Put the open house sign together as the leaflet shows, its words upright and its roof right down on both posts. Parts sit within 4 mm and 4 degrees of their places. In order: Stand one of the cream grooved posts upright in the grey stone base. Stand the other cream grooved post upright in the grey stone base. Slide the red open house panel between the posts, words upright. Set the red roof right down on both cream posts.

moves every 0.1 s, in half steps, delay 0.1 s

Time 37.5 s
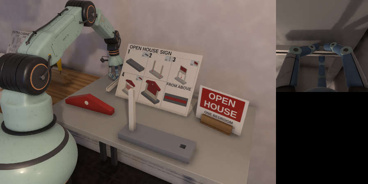C528 R466635555511599497576494564020t500483645i514504644m480511647e437528487

R448458443498470502500
R456462438498472502500i492501497
R461464432498472502500
R469464427498470502500m513491493
R476466424498472502500i492502497
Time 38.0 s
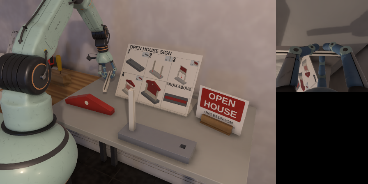C528 R454624538511599499556495583019t500483645i513503644m481511647e431506474

R486470419498472502500
R492474416498472502500
R500480416498472502500
R508484415500470502500
R516488418500470500500
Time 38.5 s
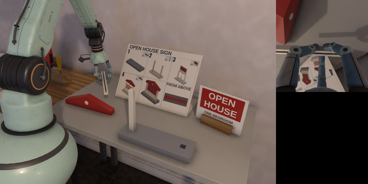C528 R452618515509600503531495595019t500483645i513504644m480511647e430491458

R524492417498472500500i492503498
R532498420498472500500
R539504424500472500500
R543512429500472500500
R550518433500472500500
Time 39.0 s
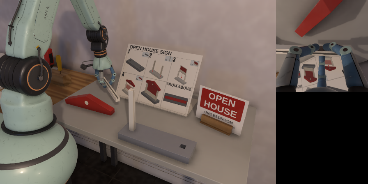C528 R461619494508600505504494600019t500484645i513504644m480511647e433485447

R556522440500472498500
R561528448500470498500
R566536455500470498500
R568540461500470498500
R569542471500470498500
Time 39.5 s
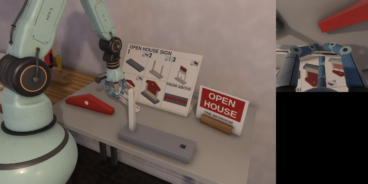C528 R477627480507599508477494597019t500484645i513504644m480511647e444488446

R568546479500470498500t500505497i492504498m514491493
R567548485500472496500
R565550491502474496500
R552546497502478498500
R538538498502484498500
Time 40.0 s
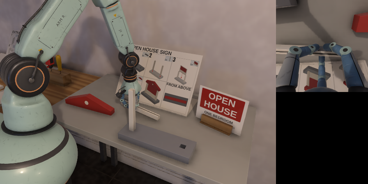C528 R495640476506599510453494588019t500484644i512505644m480511647e460500449

R518524500500490498500
R506512499500496498500
R500504502t500504499i493498497m515492494
R500502500
hold
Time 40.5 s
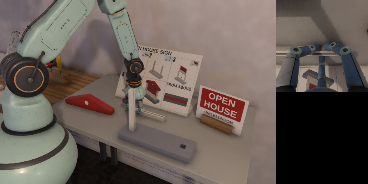C528 R497644476506599511449494586019t500484644i513504644m480511647e463503451

R500500500
Rt500503498i495500497m510493495
Rt500501499i498500499m504498498
R500502500t500499500i501501500m499501500
Rt500497500i503502501m497502500
Rt500495501i505503501m496502500
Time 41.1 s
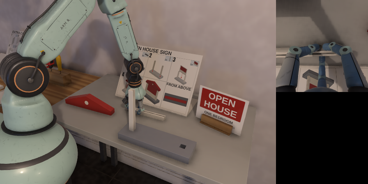C528 R497644476506599511449494586021t500483644i513503644m478513647e463503451

Rt500484501i516512502m490506499
Rt500486502i514511502m492504500
Rm495502500
R500496500i504504501m499500500
R500490500i501502501
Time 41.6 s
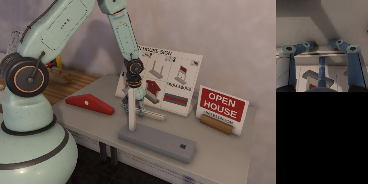C528 R497644476506599511449494586049t500468646i528515646m470517647e463503450

R502480498500502502500t500499500
R508468497500504504500m501500500
R521460492503508510500t500502500i497499499m503499499
R539458484506512519500t500505499i493496498m507496498
R560464474507520531500t500501500i498499499m502499499
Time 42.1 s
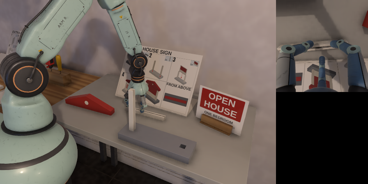C528 R502635474499599513455488589045t500469646i526515646m473516646e463499445

R581472466508528541500t500504499i494497499m506496499
R593478461507532548500t500501500i499500500m501499500
R596480458505532550500t500505499i494497499m505497499
R588482459503530548500t500499501i503502501m498501501
R579486462502526542500
